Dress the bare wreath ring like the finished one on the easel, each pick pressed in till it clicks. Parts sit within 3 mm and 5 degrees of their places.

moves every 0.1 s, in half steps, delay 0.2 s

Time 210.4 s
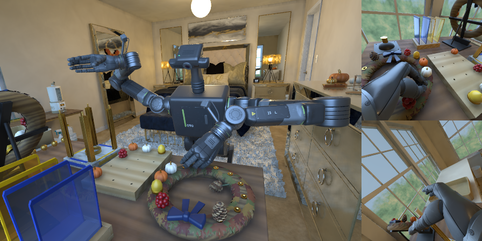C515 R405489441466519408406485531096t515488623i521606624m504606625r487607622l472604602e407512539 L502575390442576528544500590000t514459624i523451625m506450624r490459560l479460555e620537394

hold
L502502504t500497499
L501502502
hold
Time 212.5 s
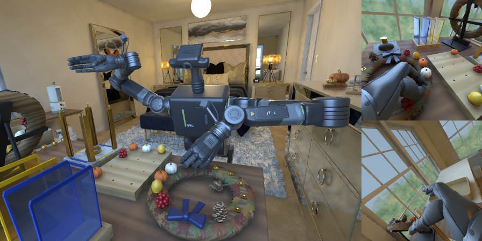C515 R405489441466519408406485531096t515488623i521606624m504606625r487607622l472604602e407512539 L501574389442576528544501590000t514459624i523451625m506450625r490459560l479460555e619537393

hold
L501494506
L500494504
hold
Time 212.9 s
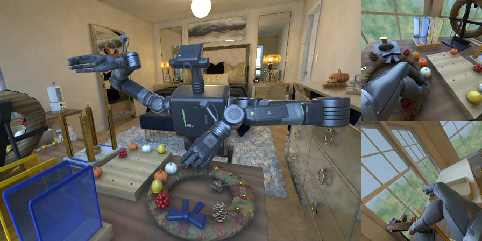C515 R405489441466519408406485531096t515488623i521606624m504606625r487607622l472604602e407512539 L501574390442576528544500590000t514459624i523451625m506450625r490459560l479460555e619536393

L501498502
L503500501
L503502501
L501502502
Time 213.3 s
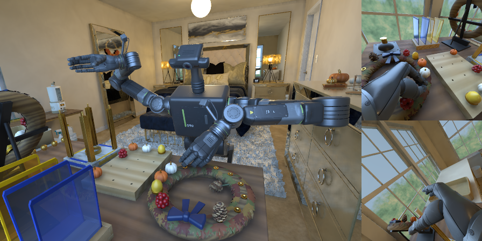C515 R405489441466518408406485531096t515488623i521606624m504606625r487607622l472604602e407512539 L501574391442576528544500590000t514459624i523451625m506450625r490459560l479460555e619536393

L501502502
L501502502m500502499
hold
L503502501t500496499
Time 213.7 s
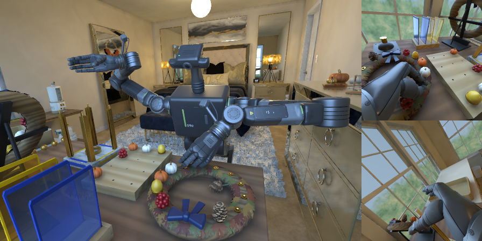C515 R405489441466519408406485531096t515488623i521606624m504606625r487607622l472604602e407512539 L501574391442576528544500590000t514459624i523451625m506450625r490459560l479460555e619537393

hold
L501502502
hold
L500502500
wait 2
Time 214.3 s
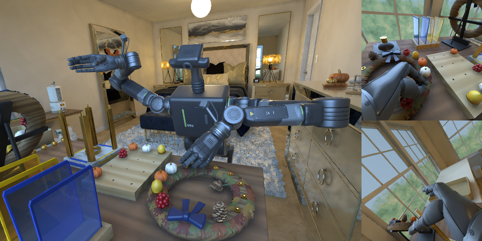C515 R405489441466519408406485531096t515488623i521606624m504606625r487607622l472604602e407512539 L501575390442576528544501590000t514459624i523451625m506451625r490459560l479460555e619537393

hold
L501500502
hold
Lm499500500
hold
Lt500497499
hold
Lt500497499
L503500501
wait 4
Lt500496499
hold
L504498500
L504496500
L505496502m500501500
L501498502
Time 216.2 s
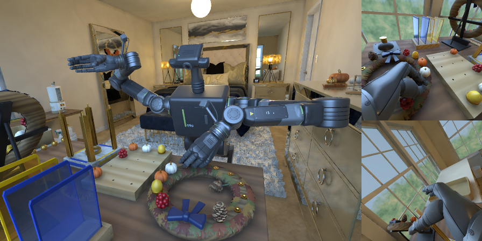C515 R405489441466519408406485531096t515488623i521606624m504606625r487607622l472604602e407512539 L501575391442576528544500590000t514459624i523451625m506450625r490459560l479460555e619537393

hold
L501500502
L501502502m501502499
hold
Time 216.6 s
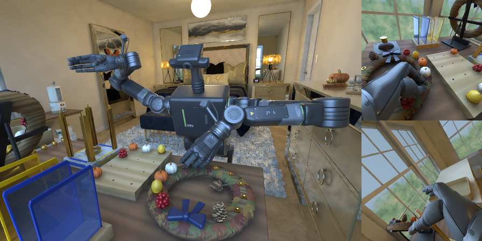C515 R405489441466518408406485531096t515488623i521606624m504606625r487607622l472604602e407512539 L501575391442576528544500590000t514459624i523451625m506450625r490459560l479460555e619537393

L501502502
L503500501
L503502501
hold
L501504502
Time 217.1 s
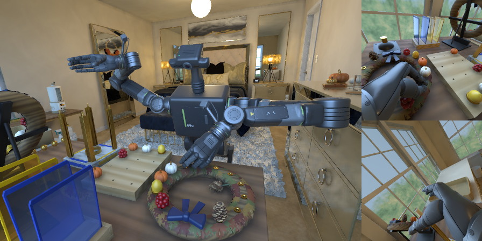C515 R405489441466518408406485531096t515488623i521606624m504606625r487607622l472604602e407512539 L501575390442576528544500590000t514459624i523451625m507450625r490459560l479460555e619537393

L501502502m499501500
hold
Lt500497499
L503500501
hold
L504498503
L504496500
L503498501m500501499
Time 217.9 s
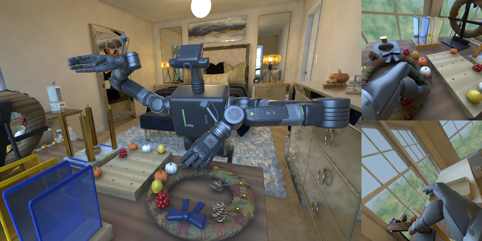C515 R405489441466519408406485531096t515488623i521606624m504606625r487607622l472604602e407512539 L501575391442576528544501590000t514459624i523451625m506450625r490459560l479460555e619537393

hold
L501500502
hold
L501502502
hold
L501504502
hold
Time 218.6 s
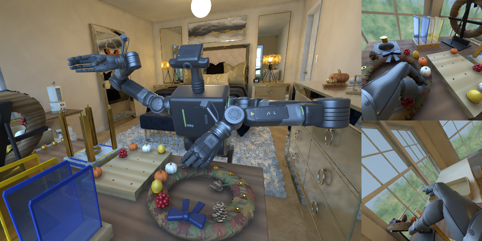C515 R405489441466518408406485531096t515488623i521606624m504606625r487607622l472604602e407512539 L501575391442576528544501590000t514459624i523451625m506450625r490459560l479460555e620537393

L501502502
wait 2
L501484502t500499499i500498500m500499500r500500501
L504470500t500511501i502487502m500487502r500500502l500500502
L515446490t500525501i503475502m500478502r499500504l500501504
L532436479t500530501i501471501m500475501l500501504
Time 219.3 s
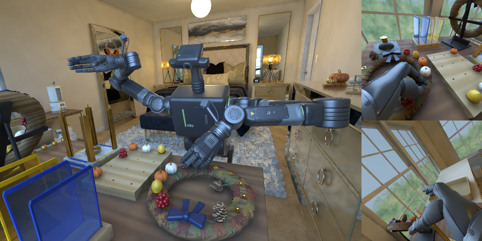C515 R405489441466519408406485531096t515488623i521606624m504606625r487607622l472604602e407512539 L502573390442576528544500590000t514460624i523450626m506447625r490459561l479460555e620536393

L559442461t500522499i500480498m500478499r500500502
L582462445t500511499i498486497r500500502
L596482433500500500500t501503499l500500501
L597494430e563520557
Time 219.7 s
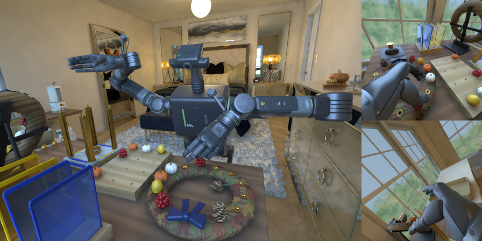C515 R405489441466518408406485531096t515488623i521606624m504606625r487607622l472604602e407512539 L509564385442576528544500590051t514488625i525423626m506421626r490459564l479461559e625534397

L589500436
L575500448
L557500462
L538502474
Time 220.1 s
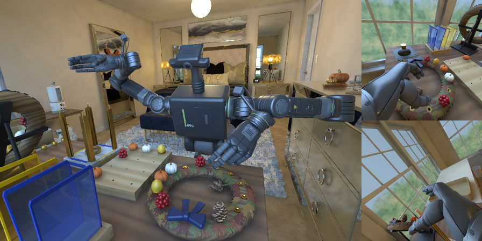C515 R405489441466518408406485531096t515488623i521606624m504606625r487607622l472604602e407512539 L526562372442576528544500590057t515489624i523417625m506417625r490459565l478461560e637538408

L520502485
L507500496
hold
hold
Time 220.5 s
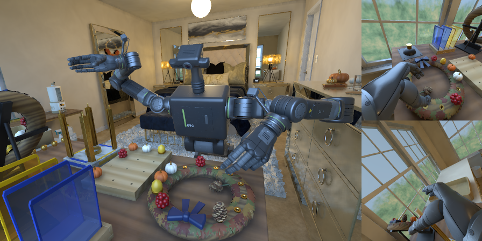C515 R405489441466519408406485531096t515488623i521606624m504606625r487607622l472604602e407512539 L533563368442576528544500590057t515489624i523417625m506417625r490459565l478461560e641540412

hold
hold
L498498501
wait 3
L501496502
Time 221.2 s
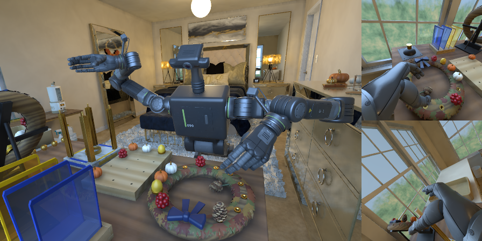C515 R405489441466519408406485531096t515488623i521606624m504606625r487607622l472604602e407512539 L533563368442576528544500590057t515489624i523417625m506417625r490459565l478461560e641540412

L501492502
L499488503
L497488504
L495488503
L492486502
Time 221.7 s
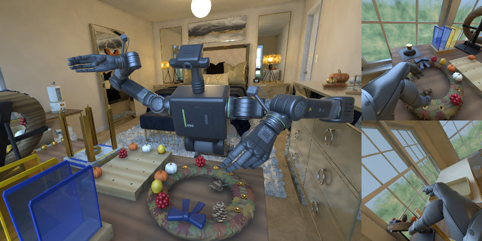C515 R405489441466519408406485531096t515488623i521606624m504606625r487607622l472604602e407512539 L532562368442576528544500590057t515489624i523417625m506417625r490459565l478461560e641540412

L486486503501498497500
L482490505501496493500
L478494505502494483500
L476498506503492476500
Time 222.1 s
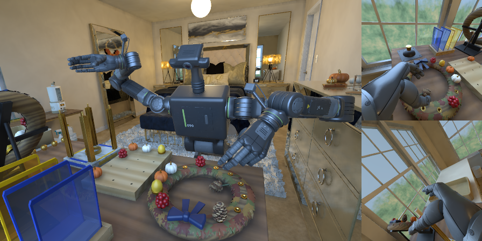C515 R405489441466518408406485531096t515488623i521606624m504606625r487607622l472604602e407512539 L530560368443577528543500590057t515489624i523417625m506417625r490459565l478461560e640539411

L475506504504490469500
L478514505504488464500e448456455
L482520505505488461500e441456460
L486522503506488459500e438454462
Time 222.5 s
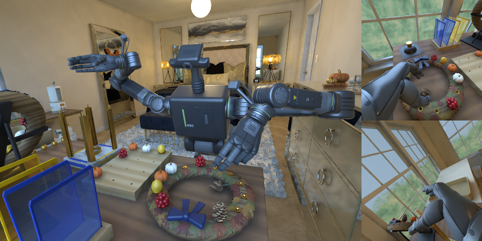C515 R405489441466519408406485531096t515488623i521606624m504606625r487607622l472604602e407512539 L526561368455585527537491592057t515489624i523417625m506417625r490459565l478461560e633534404

L490522503506488459500
L492520502504486460500
L494518501505486461500
L494516501506488463500
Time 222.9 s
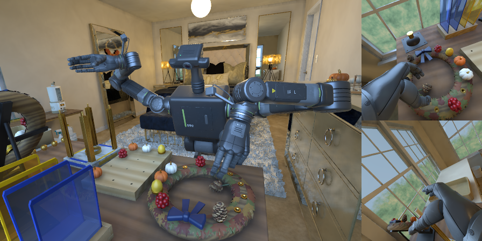C515 R405489441466519408406485531096t515488623i521606624m504606625r487607622l472604602e407512539 L524566369476593528525478594057t515489624i523417625m506417625r490459565l478461560e621526397

L496514500505490466500
L496514502503492471500
L498512501502494481500
L499510503502496490500
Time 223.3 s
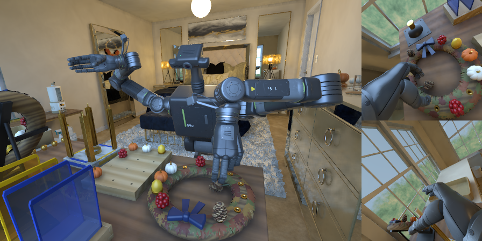C515 R405489441466519408406485531096t515488623i521606624m504606625r487607622l472604602e407512539 L524569369496595530511471595057t515489624i523417625m506417625r490459565l478461560e609520392

L501506502
L503504501
L503502501
hold
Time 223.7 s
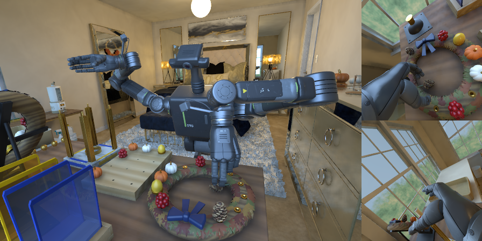C515 R405489441466519408406485531096t515488623i521606624m504606625r487607622l472604602e407512539 L524571369502595531507469595057t515489624i523417625m506417625r490459565l478461560e604519390

hold
hold
L503514501t500494500i500505500m500505500
L502528499
L502538499t500494500i500505500m500505500e495510496
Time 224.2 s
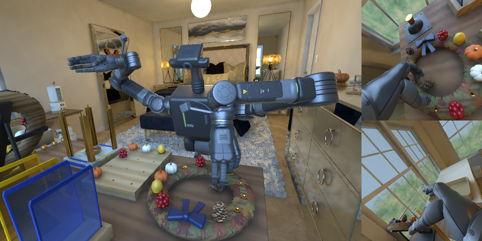C515 R405489441466518408406485531096t515488623i521606624m504606625r487607622l472604602e407512539 L524572369502595531507469595056t515489624i523418625m506418625r490459565l478461560e604519390

L500534500t500496500i500505500m500505500
L501528502t500496500i500505500m500505500
L501522502m500505500
L503516501t500497500i500504500m500505500
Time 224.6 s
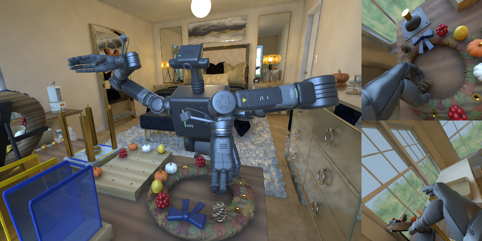C515 R405489441466519408406485531096t515488623i521606624m504606625r487607622l472604602e407512539 L524579369502595531507469595044t515483624i523424625m506424625r490459565l478461560e604521389

L503512501t500497500i500504500m500505500
Lt500497500i500504500m500505500
L501502502t500496500i500504500m500505500
Li500504500m500505500
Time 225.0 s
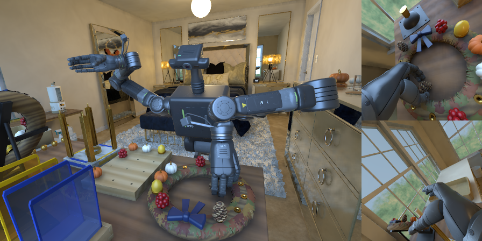C515 R405489441466518408406485531096t515488623i521606624m504606625r487607622l472604602e407512539 L524582369502595531507469595035t515479624i523429625m506430625r490459565l478461560e604522389

Lt500501500i500504500m500499500
Li500504500m500499500
Li500504500
Li500504500
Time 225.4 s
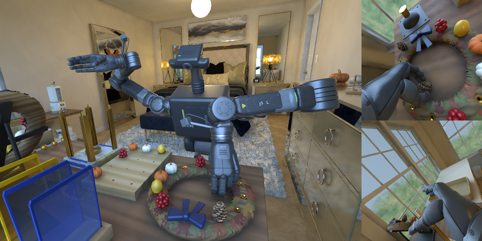C515 R405489441466518408406485531096t515488623i521606624m504606625r487607622l472604602e407512539 L524582369502595531507469595031t515479624i523434625m506432626r490459565l478461560e604523389

Li500504500
Li500505500
Lt500497500i500501500m500501500
Lt500492499i500501499m500503499r500500499l501500499
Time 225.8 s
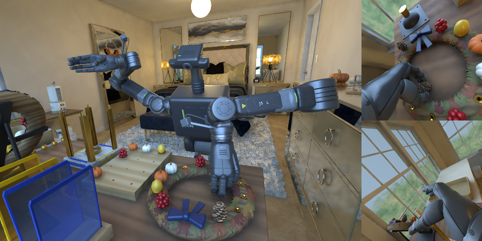C515 R405489441466519408406485531096t515488623i521606624m504606625r487607622l472604602e407512539 L524582369502595531507469595030t515480624i524438625m506432625r490459565l478461560e604523389

Lt500493499r500500497l501500497
Lt501494499i499503499m500503499
Lt501494499i499504499m500504499r500500497
Lt501493499i499505499r500500497l500500498
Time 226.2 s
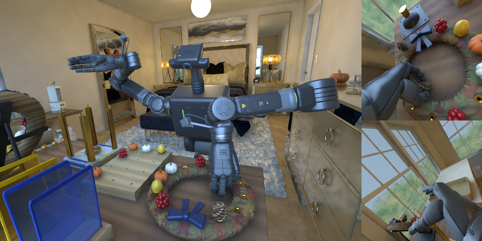C515 R405489441466519408406485531096t515488623i521606624m504606625r487607622l472604602e407512539 L524582369502595531507469595028t515477624i524437625m506433625r490459564l479461558e604523389

Lt500492499m500504499l501500498
Lr500500497l501499498
L503494501r500499497l501499498
L503488501
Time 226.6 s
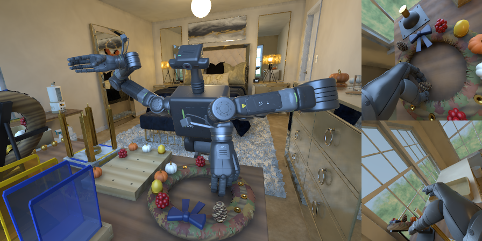C515 R405489441466519408406485531096t515488623i521606624m504606625r487607622l472604602e407512539 L524582369502595531507469595027t515477624i523438625m506433625r490459560l479461555e604523389

L503482501t501492499r500499498l500500498
L501480502
L501476502
L501470502r500499499l500499499
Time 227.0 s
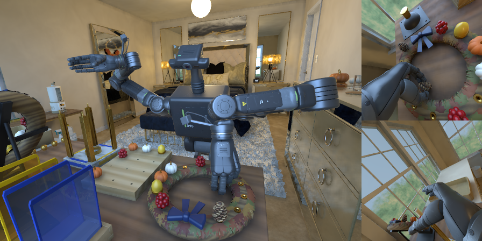C515 R405489441466519408406485531096t515488623i521606624m504606625r487607622l472604602e407512539 L524580369502595531507469595027t515477624i523438625m506433625r490459558l479460553e604522389

L501466502
L499462503
L496456505
L493452504e489476505
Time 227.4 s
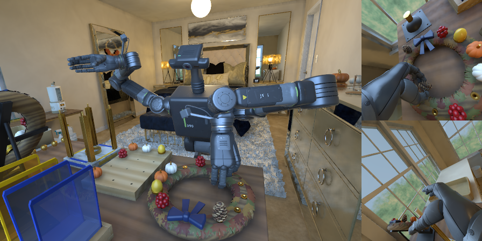C515 R405489441466518408406485531096t515488623i521606624m504606625r487607622l472604602e407512539 L524575369502595531507469595027t515477625i524438625m506433625r490458557l478459552e604520389

L488452506e480470506
L483454511e479474504
L476460515500506500500
L468464516498514501500
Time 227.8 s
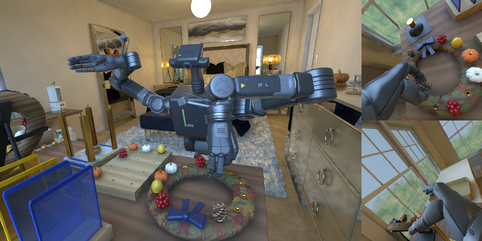C515 R405489441466518408406485531096t515488623i521606624m504606625r487607622l472604602e407512539 L522566369502595531507469595027t515477625i524438625m506433625r490458557l478459552e602516391

L463470519498522501500
L460478523499526503500
L456486525499530503500
L456494523499532503500
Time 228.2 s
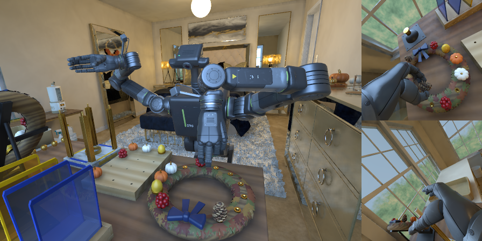C515 R405489441466519408406485531096t515488623i521606624m504606625r487607622l472604602e407512539 L514560373505595529519470594027t515477625i524438625m506433625r490458557l478459552e596513390

R503498501 L454496524497534504500
L456498525497536504500e473498496
L455498526498538505500
L455498526497538504500
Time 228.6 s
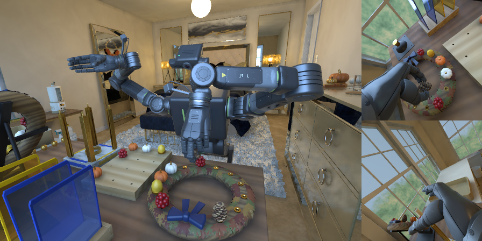C515 R405489441466519408406485531096t515488623i521606624m504606625r487607622l472604602e407512539 L507559377509596527537471589027t515477625i524438625m506433625r490458557l478459552e592513389

L455496526497540504500
L456498525497540504500
L456498525498542505500
L456498525498542505500
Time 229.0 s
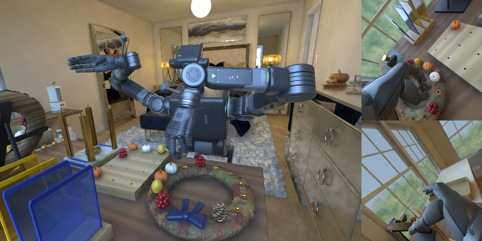C515 R405489441466518408406485531096t515488623i521606624m504606625r487607622l472604602e407512539 L498559381514596522559474576027t515477625i524438625m506433625r490458557l478459552e586513388

L456498525498542505500
L456498525497542504500e464506496
L455498526497544504500
L455496526496542505500
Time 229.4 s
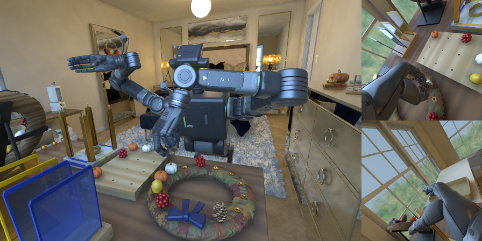C515 R405489441466519408406485531096t515488623i521606624m504606625r487607622l472604602e407512539 L489559386517597517579476557027t515477625i524438625m506433625r490458557l478459552e580516386

L456498525498542505500
L456498525498542505500
L456500525497540504500
L457500526497538504500
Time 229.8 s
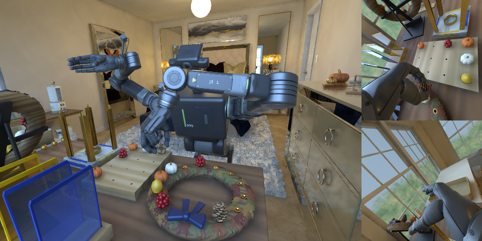C515 R405489441466519408406485531096t515488623i521606624m504606625r487607622l472604602e407512539 L480559390518598510592479533027t515477625i524438625m506433625r490458557l478459552e573518385

L456500525497538504500
L458504524498538505500e456514502
L462510522497536504500
L466516522497534504500
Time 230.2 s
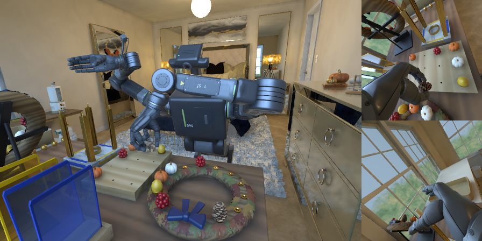C515 R405489441466519408406485531096t515488623i521606624m504606625r487607622l472604602e407512539 L471560394518598504598482508027t515477625i524438625m506433625r490458557l478459552e564521385

L471520517497530504500t501491498r499499499
L478522514497528504500l500499499
L485524510499524503500
L490522507499520503500
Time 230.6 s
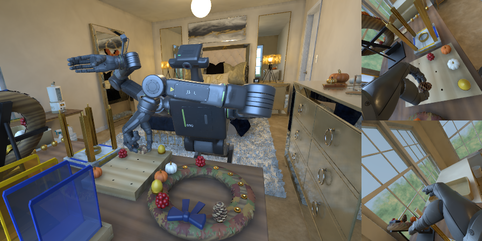C515 R405489441466519408406485531096t515488623i521606624m504606625r487607622l472604602e407512539 L464563398516599498598484487026t515477624i524438625m506433625r490457557l478459552e557524385

L496520505
L499516503
L501514502
L503510501500500500500
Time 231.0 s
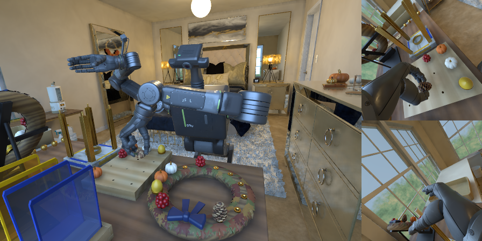C515 R405489441466519408406485531096t515488623i521606624m504606625r487607622l472604602e408512539 L462568399515599496596485476026t515477624i524438625m506433625r489457556l478458551e554529385

hold
hold
hold
hold
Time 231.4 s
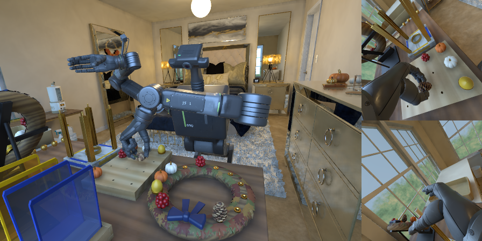C515 R405489441466518408406485531096t515488623i521606624m504606625r487607622l472604602e407512539 L462570399515599496596485476026t515477624i524438625m506433625r489457556l478458551e554530385

hold
hold
L504496500
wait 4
L501502502
L499508503
L500512504
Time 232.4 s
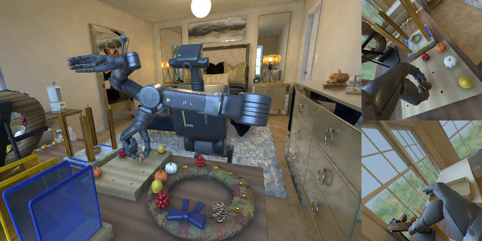C515 R405489441466519408406485531096t515488623i521606624m504606625r487607622l472604602e407512539 L462569399515599496596485476026t515477624i524438625m506433625r489457556l478458551e554530385

L502510504
L503510501
L503510501
L503510501
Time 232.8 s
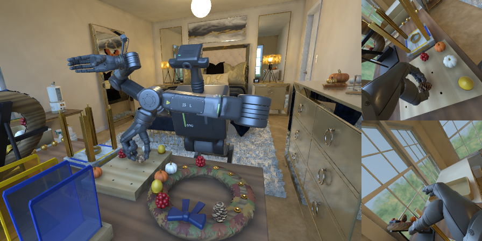C515 R405489441466519408406485531096t515488623i521606624m504606625r487607622l472604602e407512539 L462572399515599496596485476026t515477624i524438625m506433625r489457556l478458551e554531385

L503508501e500498500
L503508501
L503506501
hold
